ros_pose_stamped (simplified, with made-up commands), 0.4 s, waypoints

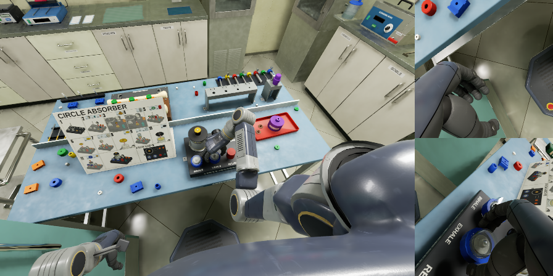R 412 -160 73, 0 0 -100, -4 100 0, 57, tips 15 10 124, 24 83 125, 6 83 125, -10 41 66, -21 39 60. L 158 253 93, -47 0 -88, -88 0 47, 40, tips 15 -19 124, 21 -75 125, 4 -74 126, -12 -75 122, -27 -77 109. Base. Head -18 56. Camera 100 -21 737, 53 -17 -83, -31 -95 0
right_pose: {position: {x: 0.4121, y: -0.1605, z: 0.0729}, orientation: {x: -0.020, y: 1.000, z: 0.001, w: 0.001}}
right_gripper: {position: 0.0573}
right_thumb: {thumb_x: 0.0147, thumb_y: 0.0104, thumb_z: 0.1244}
right_index: {index_x: 0.0237, index_y: 0.0826, index_z: 0.1252}
right_middle: {middle_x: 0.0061, middle_y: 0.0827, middle_z: 0.1253}
right_ring: {ring_x: -0.0100, ring_y: 0.0407, ring_z: 0.0657}
right_little: {little_x: -0.0213, little_y: 0.0389, little_z: 0.0597}
left_pose: {position: {x: 0.1582, y: 0.2526, z: 0.0932}, orientation: {x: 0.687, y: -0.685, z: -0.170, w: 0.171}}
left_gripper: {position: 0.0399}
left_thumb: {thumb_x: 0.0151, thumb_y: -0.0194, thumb_z: 0.1245}
left_index: {index_x: 0.0209, index_y: -0.0745, index_z: 0.1254}
left_middle: {middle_x: 0.0042, middle_y: -0.0740, middle_z: 0.1255}
left_ring: {ring_x: -0.0124, ring_y: -0.0751, ring_z: 0.1217}
left_little: {little_x: -0.0275, little_y: -0.0773, little_z: 0.1091}
base: {forward: 0.0000, left: 0.0000, turn_left: 0.000}
head: {pan: -0.319, tilt: 0.983}

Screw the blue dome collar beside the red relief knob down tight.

right_pose: {position: {x: 0.4127, y: -0.1605, z: 0.0740}, orientation: {x: -0.151, y: 0.988, z: 0.001, w: 0.001}}
right_gripper: {position: 0.0583}
right_thumb: {thumb_x: 0.0148, thumb_y: 0.0101, thumb_z: 0.1244}
right_index: {index_x: 0.0237, index_y: 0.0828, index_z: 0.1252}
right_middle: {middle_x: 0.0061, middle_y: 0.0829, middle_z: 0.1253}
right_ring: {ring_x: -0.0100, ring_y: 0.0408, ring_z: 0.0658}
right_little: {little_x: -0.0210, little_y: 0.0388, little_z: 0.0596}
left_pose: {position: {x: 0.1574, y: 0.2524, z: 0.0933}, orientation: {x: 0.687, y: -0.686, z: -0.170, w: 0.170}}
left_gripper: {position: 0.0403}
left_thumb: {thumb_x: 0.0153, thumb_y: -0.0188, thumb_z: 0.1246}
left_index: {index_x: 0.0209, index_y: -0.0739, index_z: 0.1259}
left_middle: {middle_x: 0.0041, middle_y: -0.0740, middle_z: 0.1256}
left_little: {little_x: -0.0274, little_y: -0.0772, little_z: 0.1091}
base: {forward: -0.0001, left: 0.0000, turn_left: 0.000}
